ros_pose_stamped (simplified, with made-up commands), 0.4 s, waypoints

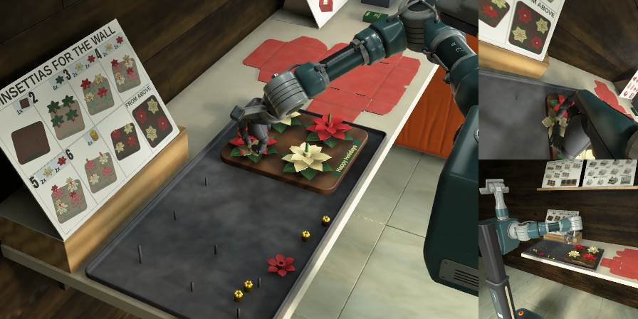R 572 -260 99, 1 0 -100, 84 -55 1, 4, tips 18 32 107, 19 59 108, 7 44 63, -10 41 57, -22 41 51. Base. Camera 32 806 955, 38 -71 -60, -88 -47 -1
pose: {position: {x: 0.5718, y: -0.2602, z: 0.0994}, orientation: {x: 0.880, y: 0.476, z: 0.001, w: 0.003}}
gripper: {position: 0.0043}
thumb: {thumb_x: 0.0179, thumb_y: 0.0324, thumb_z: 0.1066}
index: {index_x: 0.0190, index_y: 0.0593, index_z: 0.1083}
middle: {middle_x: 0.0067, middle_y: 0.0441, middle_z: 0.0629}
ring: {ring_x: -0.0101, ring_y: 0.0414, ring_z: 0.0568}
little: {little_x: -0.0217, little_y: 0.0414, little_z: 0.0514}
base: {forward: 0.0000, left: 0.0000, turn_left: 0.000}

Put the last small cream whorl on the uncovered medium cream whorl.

pose: {position: {x: 0.5048, y: -0.3278, z: 0.1065}, orientation: {x: 0.870, y: 0.492, z: -0.001, w: 0.003}}
gripper: {position: 0.0000}
thumb: {thumb_x: 0.0179, thumb_y: 0.0391, thumb_z: 0.1028}
index: {index_x: 0.0201, index_y: 0.0513, index_z: 0.1033}
middle: {middle_x: 0.0067, middle_y: 0.0445, middle_z: 0.0625}
ring: {ring_x: -0.0100, ring_y: 0.0426, ring_z: 0.0556}
little: {little_x: -0.0211, little_y: 0.0409, little_z: 0.0514}
base: {forward: 0.0002, left: -0.0001, turn_left: 0.000}
